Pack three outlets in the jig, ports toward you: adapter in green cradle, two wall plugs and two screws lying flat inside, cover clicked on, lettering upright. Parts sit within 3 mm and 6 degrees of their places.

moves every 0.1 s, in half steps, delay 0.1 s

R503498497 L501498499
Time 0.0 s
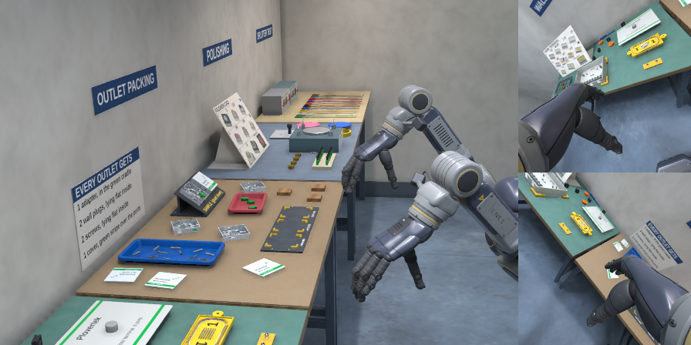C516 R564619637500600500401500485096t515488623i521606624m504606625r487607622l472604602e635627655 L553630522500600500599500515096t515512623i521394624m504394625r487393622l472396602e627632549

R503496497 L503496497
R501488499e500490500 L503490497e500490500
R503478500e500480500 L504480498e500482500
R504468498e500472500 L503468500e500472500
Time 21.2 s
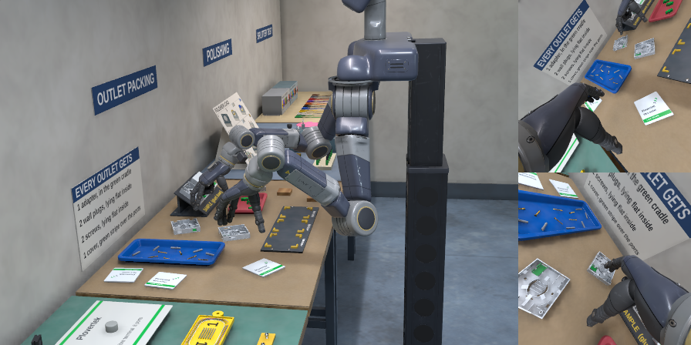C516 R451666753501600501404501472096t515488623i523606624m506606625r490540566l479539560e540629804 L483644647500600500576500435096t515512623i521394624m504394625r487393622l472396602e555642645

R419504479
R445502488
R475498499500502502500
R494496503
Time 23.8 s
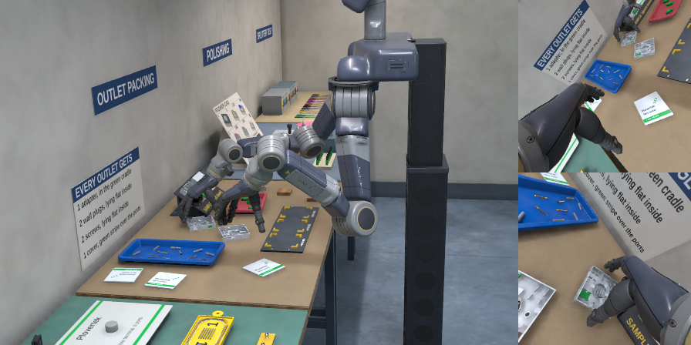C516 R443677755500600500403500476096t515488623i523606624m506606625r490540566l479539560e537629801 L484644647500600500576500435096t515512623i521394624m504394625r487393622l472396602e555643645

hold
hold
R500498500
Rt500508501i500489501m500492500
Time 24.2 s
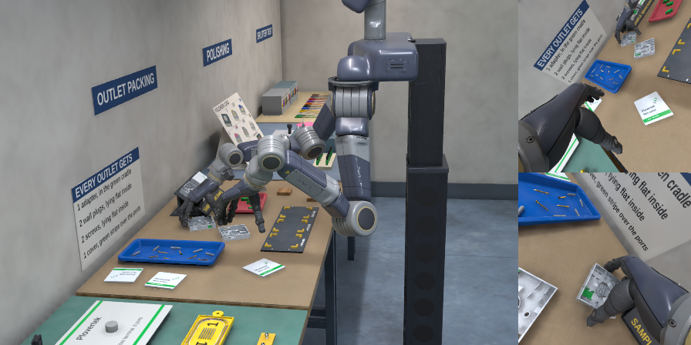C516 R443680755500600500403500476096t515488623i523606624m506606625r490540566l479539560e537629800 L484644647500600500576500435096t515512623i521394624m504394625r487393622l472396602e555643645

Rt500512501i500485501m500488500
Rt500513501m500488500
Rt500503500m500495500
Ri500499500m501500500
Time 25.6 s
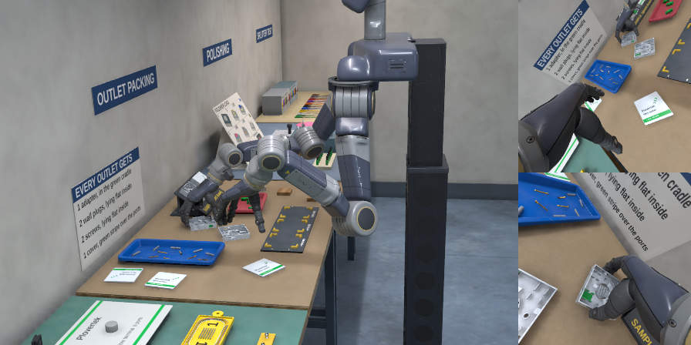C516 R443680755500600500403500476080t515499624i524594625m507594625r491540560l479540554e537629800 L484644647500600500576500435096t515512623i521394624m504394625r487393622l472396602e555643645

R502476502
R502466502r499501499l500501499
R502458502
R502452500
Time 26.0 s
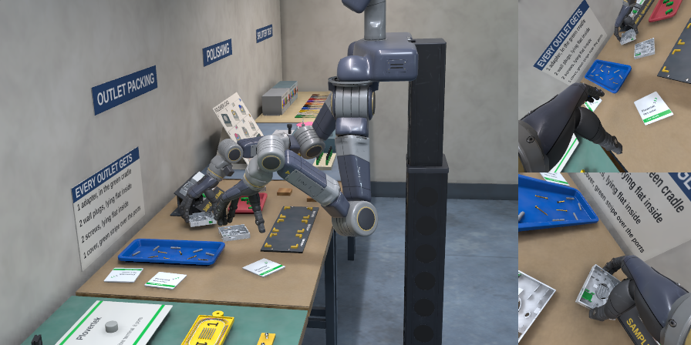C516 R443674755500600500403500476080t515499624i524594625m507594625r490541557l478541552e536628802 L484644647500600500576500435096t515512623i521394624m504394625r487393622l472396602e555643645

R502460500r500501499l500501499e490486510
hold
hold
Rr500502499
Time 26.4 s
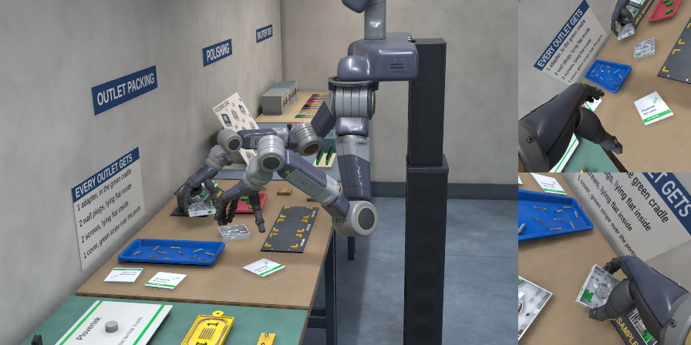C516 R443668755500600500403500476080t515499624i524594625m507594625r490542556l478542551e535627803 L484644647500600500576500435096t515512623i521394624m504394625r487393622l472396602e555642645

hold
hold
hold
R502498500
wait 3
R532498506498490500500
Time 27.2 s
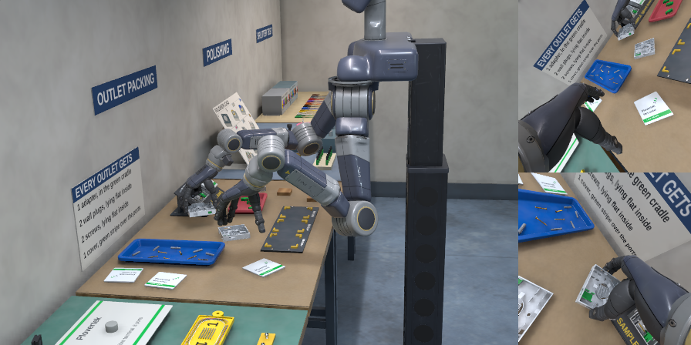C516 R443668755500600500403500476080t515499624i524594625m507594625r490543556l478542551e535627803 L484644647500600500576500435096t515512623i521394624m504394625r487393622l472396602e555642645

R563498512500476500500
R589496519500466500500
R606496522500458500500e587528530
R614498521500454500500e592526525
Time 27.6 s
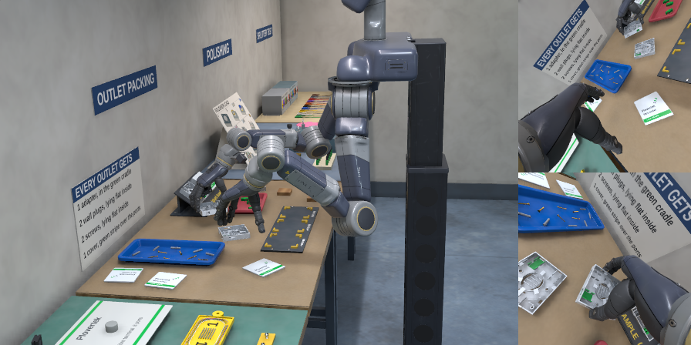C516 R455668757500600500408500461080t515499624i524594625m507594625r490543556l478542551e545631807 L483644647500600500576500435096t515512623i521394624m504394625r487393622l472396602e555642645

R614498521500454500500e592524515
R614498521500454498500e591520505
R614498523500454498500e587516499
R614498523500454498500e583510496
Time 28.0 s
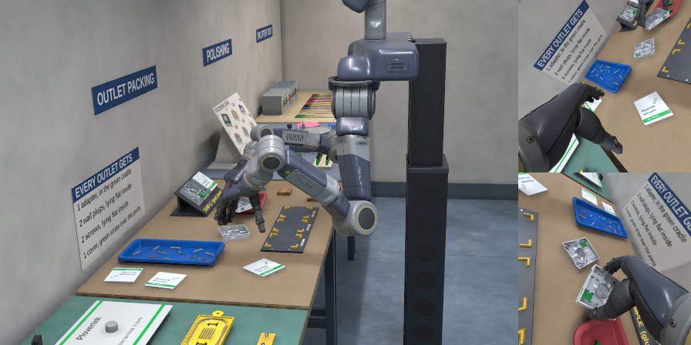C516 R479667762499600500426499433080t515499624i524594625m507594625r490543556l478542551e566637809 L484644647500600500576500435096t515512623i521394624m504394625r487393622l472396602e555642645

R616498522500454498500e579502499
R616498522502452498500e577492508
R614500523502454498500e573482519
R610506522500456498500e572468533
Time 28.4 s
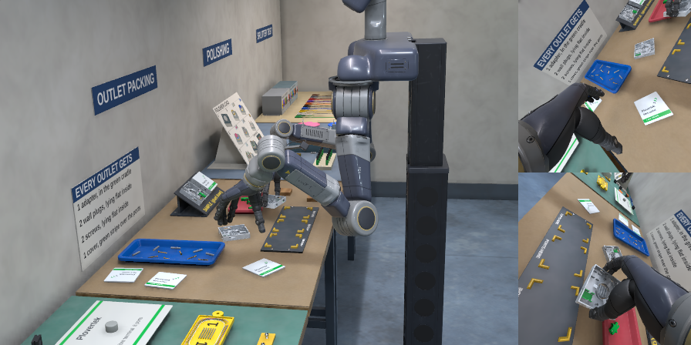C516 R504667766499600500454499411080t515499624i524594625m507594625r490543556l478542551e585638809 L484644647500600500576500435096t515512623i521394624m504394625r487393622l472396602e555642645

R599516520500460498500e562450555
R563534512502474498500e537450556
R525544505e511466539
R507530503e499484518
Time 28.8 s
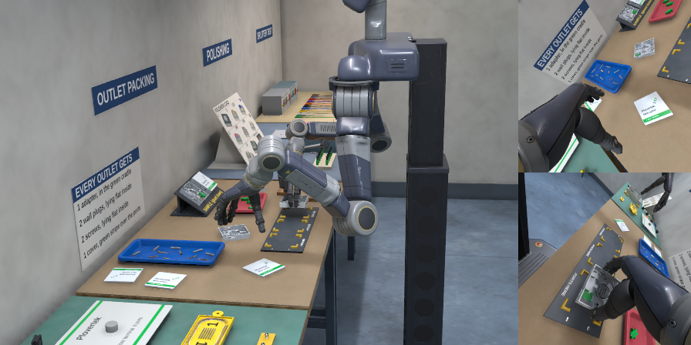C516 R523671770499600500479500402080t515499624i524594625m507594625r490543556l478542551e598629818 L484644647500600500576500435096t515512623i521394624m504394625r487393622l472396602e555642645

R502510502500500498500
hold
hold
R499510504e494490513
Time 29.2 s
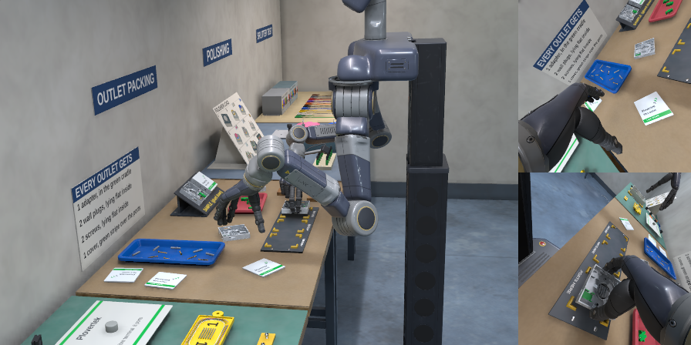C516 R524675770500600500480500402080t515499624i524594625m507594625r490543556l478542551e598627821 L483644647500600500576500435096t515512623i521394624m504394625r487393622l472396602e555642645

R495520507500502500500e490482524
R497522505e490484522
R500518502e495488515
Re498494509
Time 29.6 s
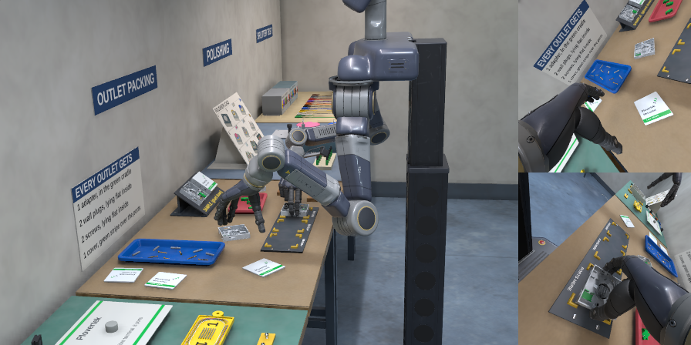C516 R523678771500600500479500402080t515498624i524594625m507594625r490543556l478542551e596624825 L483644647500600500576500435096t515512623i521394624m504394625r487393622l472396602e555642645

R502508502
hold
hold
Rt501510501i499495500m500496500
Rt499500500i500499500m500499500
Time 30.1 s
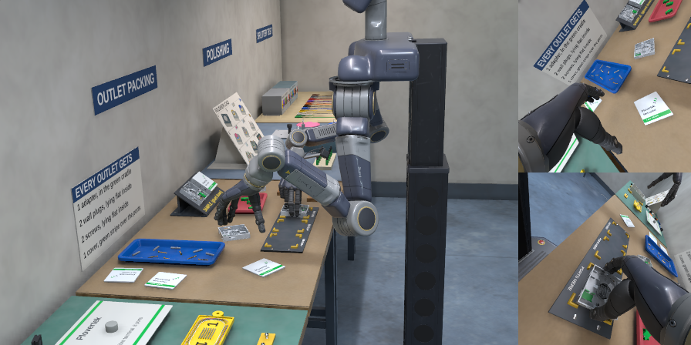C516 R523678771500600500479500402080t515498624i524594625m507594625r490543556l478542551e596623826 L484644647500600500576500435096t515512623i521394624m504394625r487393622l472396602e555642645

Rt500499500i500502500m500501500
Rt500498500i500503500m500503500
Rt500497500i500503500m500504500
Rt500493499i500507500m500508500r500499502l500499501
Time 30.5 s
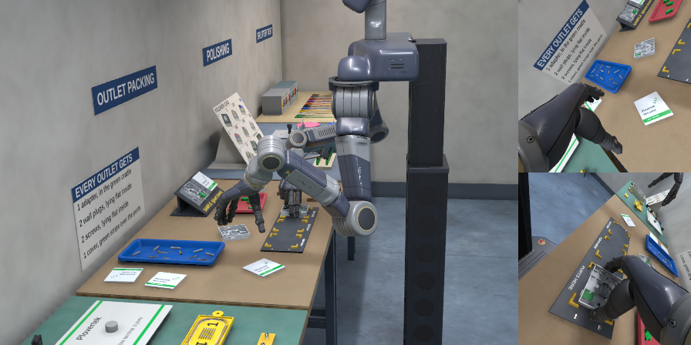C516 R523679771500600500479500402086t515496624i524597625m507597625r490543556l478542551e596624825 L483644647500600500576500435096t515512623i521394624m504394625r487393622l472396602e555643645

Rt500492499i500508500m500509500r500496504l501498505
Ri500506499r500499505l500499503
Rr500499503l501499505
Rr500501504l501499504
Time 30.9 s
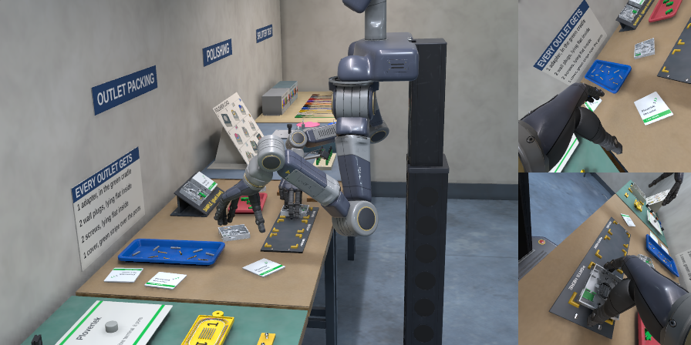C516 R523679771500600500479500402096t515488623i524605625m507606625r490541560l478540554e596624825 L484644647500600500576500435096t515512623i521394624m504394625r487393622l472396602e555642645

R502482500
R502454500r500500503l500500502
R493444516500516500500l500500502
R478458547500548500500r500500502e531470514
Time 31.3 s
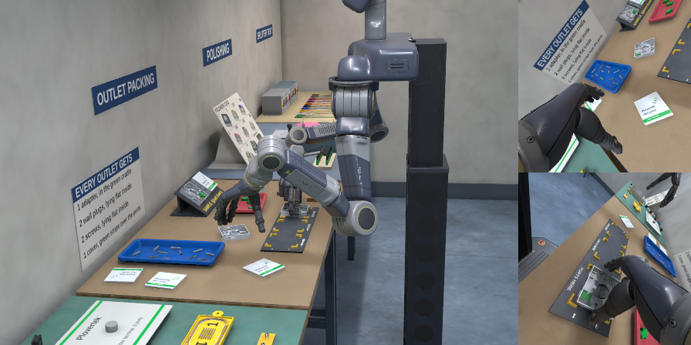C516 R523675771500600500479500402096t515487623i524606624m507606625r490541564l479539558e596623826 L484644647500600500576500435096t515512623i521394624m504394625r487393622l472396602e555642645

R469476569500572500500r500499501e541444531
R465490580500582500500r500499501e536432538
R461498583500584500500e525434536
R459500585500586500500e515446528
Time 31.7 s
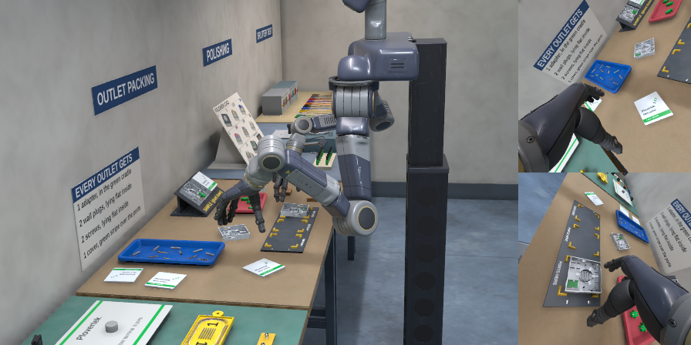C516 R515669787501600500430500428096t515487623i524606624m507606625r490540566l479539560e604609834 L484644647500600500576500435096t515512623i521394624m504394625r487393622l472396602e555642645

R459500583500586502500e507464517
R461500581500586502500e504498499
R461500581500586500500e499534482
R459500583500586500500e491566463
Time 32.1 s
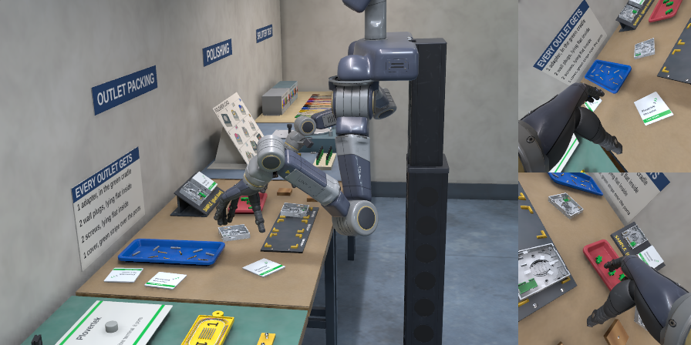C516 R506669805500600499401500485096t515487623i524606624m507606625r490540566l479539560e605608834 L484644647500600500576500435096t515512623i521394624m504394625r487393622l472396602e555642645

R459500583502586502500e476584450
R459500583502588500500e456586449
R461500583502588500500e435574458
R461500585502588500500e417564461
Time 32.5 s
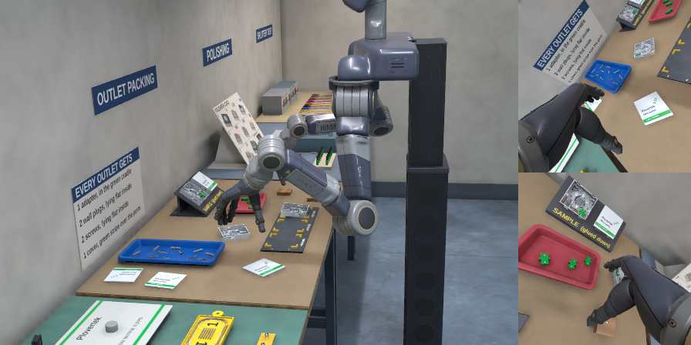C516 R498668822500600499409500541096t515487623i524606624m507606625r490540566l479539560e599620827 L484644647500600500576500435096t515512623i521394624m504394625r487393622l472396602e555642645

R463502582502586498500
R464504578500584498500
R468502567502574500500
R477502551502556500500e427488510
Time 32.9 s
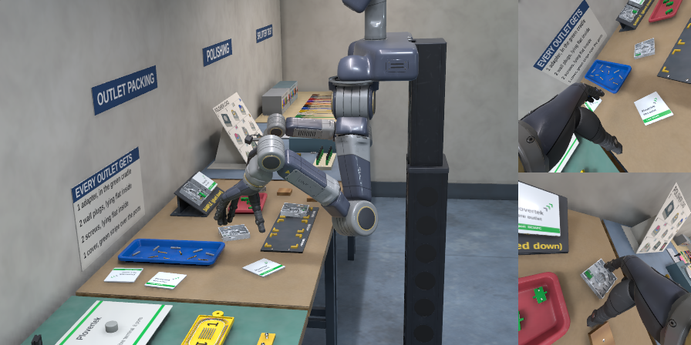C516 R489668840499600499452501588096t515487623i524606624m507606625r490540566l479539560e580630822 L483644647500600500576500435096t515512623i521394624m504394625r487393622l472396602e555642645

R488500531502534498500
R496500511500514500500
R502500500500504500500
hold
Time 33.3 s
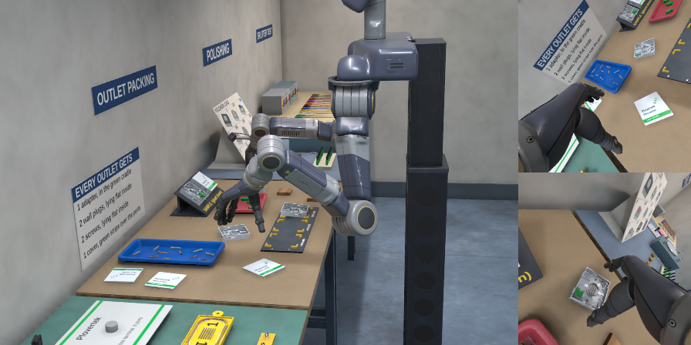C516 R485669848500600499479500598096t515487623i524606624m507606625r490540566l479539560e570628824 L483644647500600500576500435096t515512623i521394624m504394625r487393622l472396602e555642645

hold
R500520508500498500500
R496542513500496500500
R498546511
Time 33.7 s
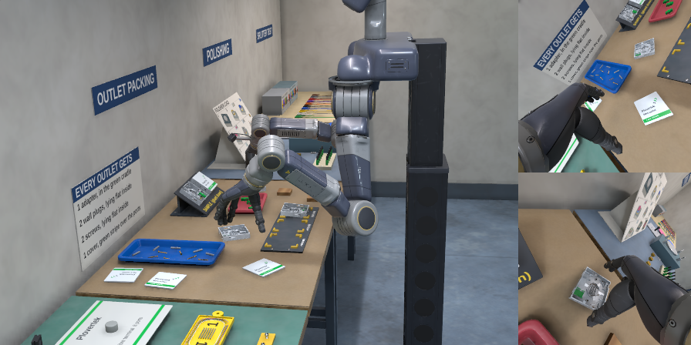C516 R485670848500600499479501598096t515487623i524606624m507606625r490540566l479539560e569628823 L484644647500600500576500435096t515512623i521394624m504394625r487393622l472396602e555642645

R501538504
R502528500
R502518500
R502508500
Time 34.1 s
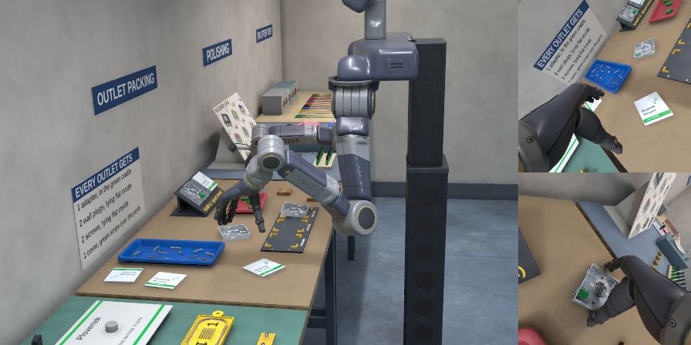C516 R484679850500600499477501597096t515487623i524606624m507606625r490540566l479539560e570630821 L484644647500600500576500435096t515512623i521394624m504394625r487393622l472396602e555642645

hold
hold
Rt500509502i500496501m500496500
Rt500515502i500488501m500488500
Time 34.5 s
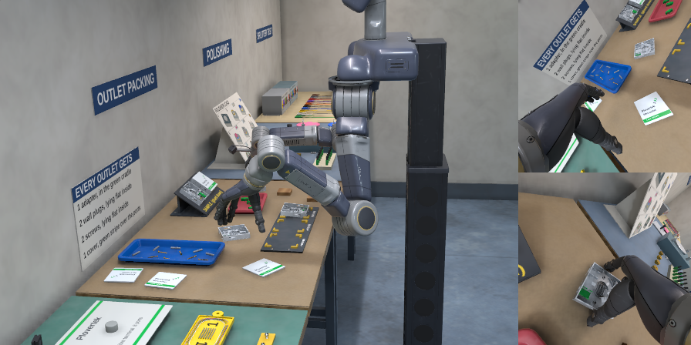C516 R484681850500600499477501597096t515489623i524604625m507605625r490540566l479539560e570630821 L484644647500600500576500435096t515512623i521394624m504394625r487393622l472396602e555642645

Ri500487501m500488500
Rt500504500i500494500m500490500
Rt501500500i500501500m499500500
Rt501508501i500498500m500499500r500500499l500500499
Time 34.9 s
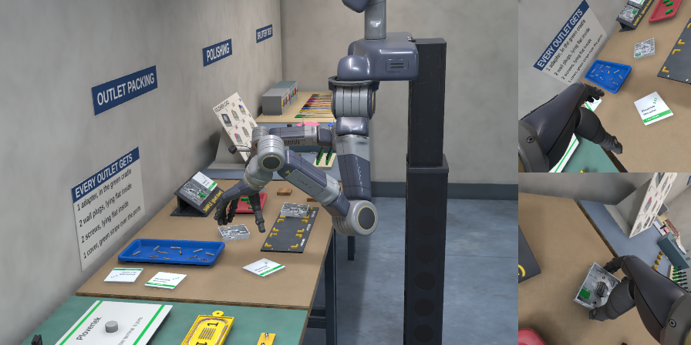C516 R484681850500600499477501597083t515497624i524595625m507595625r490540566l479539560e570630821 L484644647500600500576500435096t515512623i521394624m504394625r487393622l472396602e555642645

Rt500516502i499494501m500496500r500500497l500500497
Rt500519501i499491501m500492500l501500497
Rt500517501r500500497
Ri500490501m500490500r500500497l501501498
